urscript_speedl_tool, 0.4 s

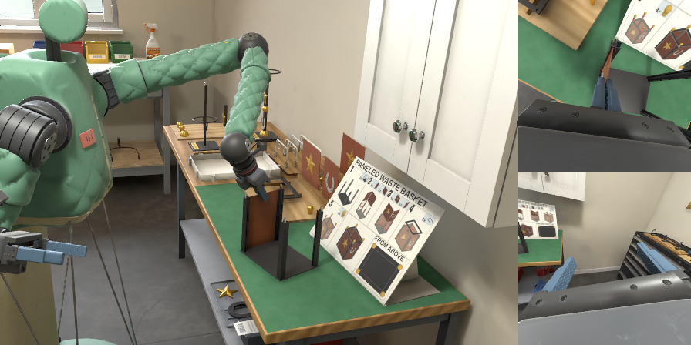R -313 505 823, 100 7 -5, -2 -42 -91, 110. L 47 671 1475, 43 85 32, 60 0 -80, 2. Camera 846, 2 37 93, 100 -5 0

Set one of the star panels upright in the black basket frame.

speedl(in_tool([0.000, 0.000, -0.001, 0.00, 0.00, 0.00]), a=5) # right
rq_move(0) # right
speedl(in_tool([0.000, 0.000, 0.000, 0.00, 0.00, 0.00]), a=5) # left
rq_move(179) # left
